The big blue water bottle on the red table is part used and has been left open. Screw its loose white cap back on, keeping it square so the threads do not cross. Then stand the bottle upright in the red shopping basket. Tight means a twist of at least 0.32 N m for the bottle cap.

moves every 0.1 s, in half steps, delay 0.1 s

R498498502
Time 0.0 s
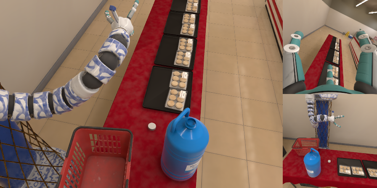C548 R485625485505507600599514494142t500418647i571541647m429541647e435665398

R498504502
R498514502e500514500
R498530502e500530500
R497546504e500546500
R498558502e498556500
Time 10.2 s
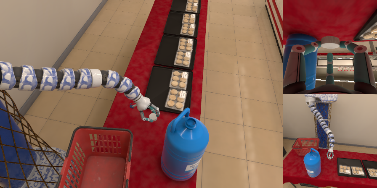C548 R526763453563574479563466570042t500467647i528519646m483510643e424685445

Ri492487497
hold
hold
hold
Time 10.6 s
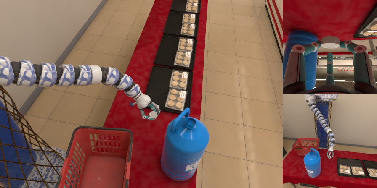C548 R526760452563574479563467570042t500467647i529518647m483510643e425680445

hold
R501486496498502500500
R506472491
R514444480498506500500
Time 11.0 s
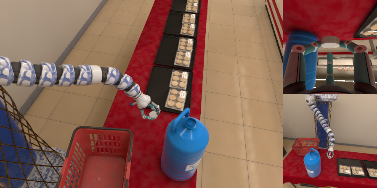C548 R526759452563574479563467570042t500467647i529518647m483510643e425679445

R522422472496508499500
R528400461496512499500e517448495
R531388459496512499500e519440496
R532380451496514499500e522434492
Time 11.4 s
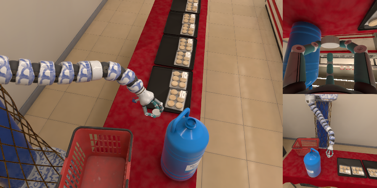C548 R530745447562574474566468568042t500467647i529518647m483510643e426674444

R530380453496512499500e522434492
R528382451496512499500e524434493
R527382446496512499500e522432490
R527382448498512500500e526430491
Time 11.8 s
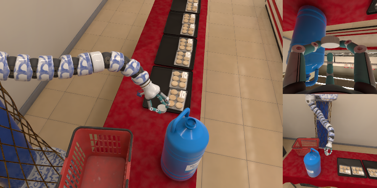C548 R536725438561573469571469563042t500467647i529518647m483510643e429663442

R525380448498512500500e526428491
R524380450498512500500e526426491
R523380445498512500500e529426489
R524384442500512500500e531424486
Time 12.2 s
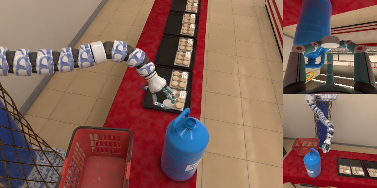C548 R541704429558573464575469559042t500467647i529518647m483510643e434650440

R527388438500510500500e532424482
R532392431502510500500
R535404419502508500500
R542420411502508500500
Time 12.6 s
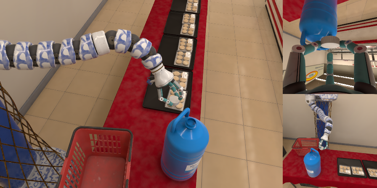C548 R546686418556573461579469554042t500467647i529518647m483510643e439637437

R548440404502508498500
R551468400502506498500
R552490404504506499500
R543508417
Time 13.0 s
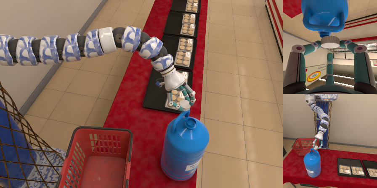C548 R553676403554574460581468550042t500467647i529518647m483510643e448626429

R533514435502502498500
R518508463
R506502483
hold
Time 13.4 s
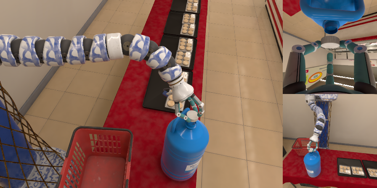C548 R560678390554574460581467548042t500467647i529518647m483510643e455623420

hold
hold
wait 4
R499502504502500500500
R499508504
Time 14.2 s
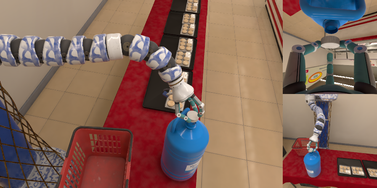C548 R560678390554574460581467548042t500467647i529518647m483510643e455623420

R499516504
R500522502504500501500
R499522504504500503500
R500520502
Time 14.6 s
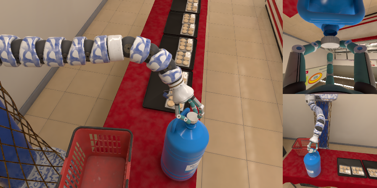C548 R560682391553575461581467548042t500467647i529518647m483510643e456624420

hold
R498504500
hold
hold
hold
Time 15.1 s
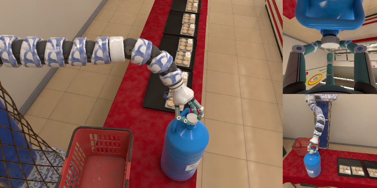C548 R561684391553576462582467547042t500467647i529518647m483510643e457624419

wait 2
R496500499
R494502499
R495506497
R496510499
R498512500
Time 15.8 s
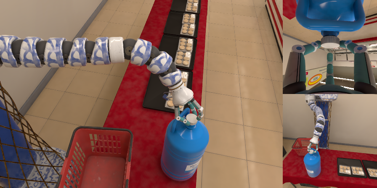C548 R560685391553576462582467547042t500467647i529518647m483510643e456625419

R498512500
R498512500
R496512501
R498510502
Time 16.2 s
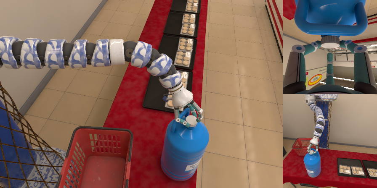C548 R560687391553576462582467547042t500467647i529518647m483510643e456626419

hold
hold
hold
hold
hold
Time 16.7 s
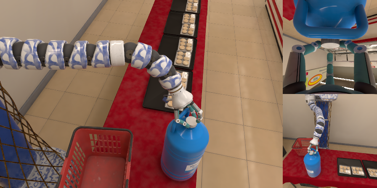C548 R560689391553576462582467547042t500467647i529518647m483510643e457628418

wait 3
Rt500508498i490491496
Rt500504499i496495499
Rt500499500i501500500
Rt500497500i503501500m498501500
Rt500496500i504502500m496503500
R496498501t500493500i506503500m487507502
Rt500495500i505501500m487507503
Rt500498500i501500500m489506503
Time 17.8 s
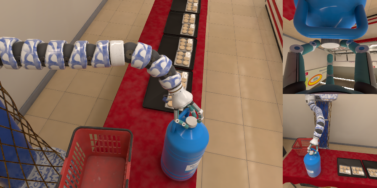C548 R560689391553576462582467547056t500461647i534521647m476514644e456628418

Ri499499500m493504502
hold
Rm498501500
hold
R498496500
R498490502
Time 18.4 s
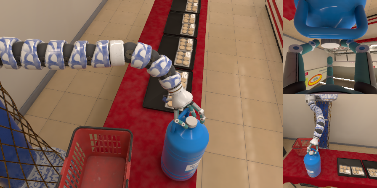C548 R560689391553576462582467547063t500460647i534520647m467519647e456628419

R496480501
R491470504503504496500
R486460509507510493500t500503500i497498500m502499500
R476464516516526483500t500505500i495497500m504497500
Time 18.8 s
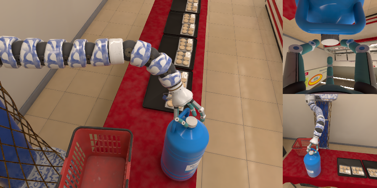C548 R560685391553576462582466546063t500460647i534520647m466519647e456626419

R468470528526542471500t500505500
R459482533535558460500t500506500i495497500m504498500
R456486538540566453500t500502500i497498499
R454500538540570451500t500510497i487492495m512493496e453572521
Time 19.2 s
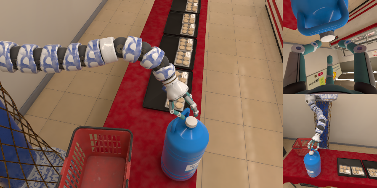C548 R555680396556573460582446518051t500467647i529517647m471517647e449632422

R456514538543572449500t500505499i493496498m506496499e456566524
R461526533540566453500t500512496i487492495m513492495e466556526
R468530526535556460500t500496501i506503502m496503502e473546521
R478524516524540472500t500495502e487532516
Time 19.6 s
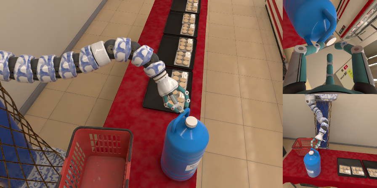C548 R548682401559567454564427476033t500474645i520512644m479512644e441644425

R488514508m492505503
hold
Rt500499500
hold
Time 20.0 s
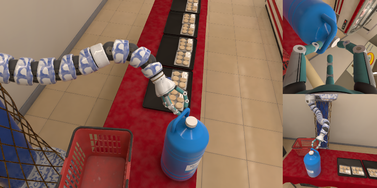C548 R546686403558565451549424458045t500469647i526515646m474515646e439648427

R496496501
hold
R498498502
R500502498
R503506496
R510512492
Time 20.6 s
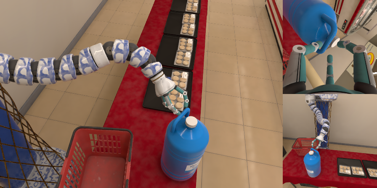C548 R546686403558565451549424458046t500469647i527516646m473516646e439648427

R517520487
R520522484
R518522483t500501500m501499500
R509518485t500505500i497498500m504498500
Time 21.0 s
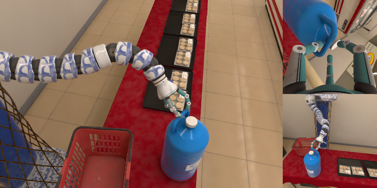C548 R549689401558565451549424458046t500469647i527516646m473516646e442647427

R505510493
R502506498t500505500i497498500m504498500
R500504498t500505500i497498500m504497500
R500504498t500505500i497498500m504497500
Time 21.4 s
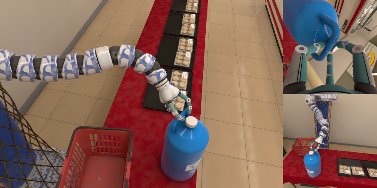C548 R550691399558565451549424458039t500473647i525514646m476514646e443647427

R500504498t500505500i497498500m504497500
R500504498t500505500i497498500m504498500
R500504498t500505500i496498500m504498500
Rt500505500m504498500
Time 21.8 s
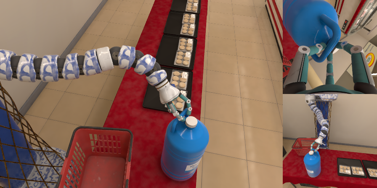C548 R551692399558565451549424458028t500480647i521512646m481511647e443648427

R500502498t500503500i496498500m504498500
R498502498t500499500m504498500
R498502498i496498501m504498500
R498502498m505498500
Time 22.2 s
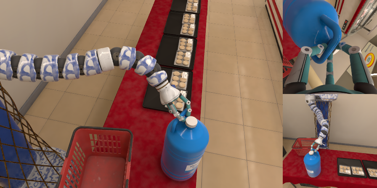C548 R551693399558565451549424458020t500483647i517510646m485508647e444648426

Ri496498500m505498500
Ri495497500m506498500
Ri494497499m507498499
Ri494498500m506498500
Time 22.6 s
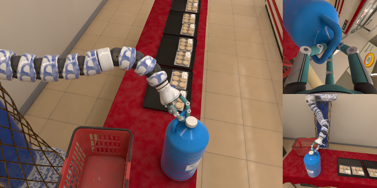C548 R551694399558565451549424458016t500481647i515508647m489505647e444648426

Ri493498499m506498499
R500498498t500503499i496499498m504499498
R503496496t500511496i487495493m514494492
R508490491t500519491i478490485m523489484
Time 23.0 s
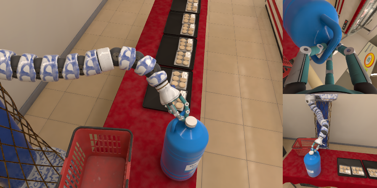C548 R551693399558565451549424458010t500481647i511504647m491503648e444648426

R517484485t500522487i474487479m528486477
R528478473i476489481m526488479
R540474463t500520488
R542470464498500498500
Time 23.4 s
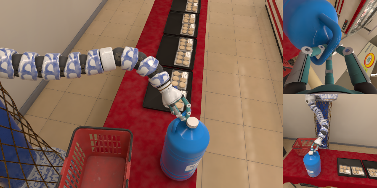C548 R554693396558565451550424458000t500487645i506500643m496498644e446645426

R532464472
R517462487500498498500e521458496
R500456502500496500500
R484454517502492500500
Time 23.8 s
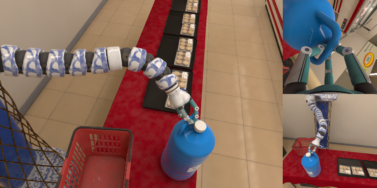C548 R561690391558564450549423459002t500485646i506498643m496496643e452639423

R474454529502486500500
R464458536502484500500e462486515
R459466541500482500500e454510507
R456476548500478502500e451520502
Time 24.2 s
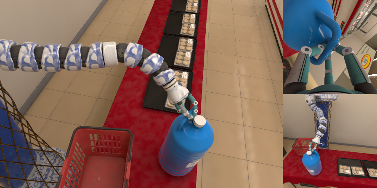C548 R559684393561564454551423461002t500485646i506497643m496496643e447635425

R455482552500476500500e444514503
R455488552502474502500e450498506
R461488541502480500500e460492508
R472488529502486502500e476488505
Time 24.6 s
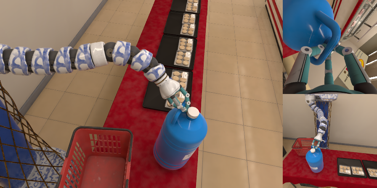C548 R553682401567564462555423469003t500485646i506497643m496496643e437639426

R480490518502492502500e491492504
R485488511
R489482506500496500500e497512483
R487480505500496500500e499530463
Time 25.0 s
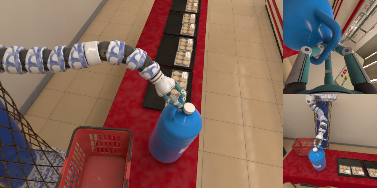C548 R549682407570564468558423473003t500485646i506497643m496496643e432638426

R482486509500492500500e496542448
R480494518502490502500t500523487e498540451
R478498520502492502500e498530461
R482490519502492502500e500518467
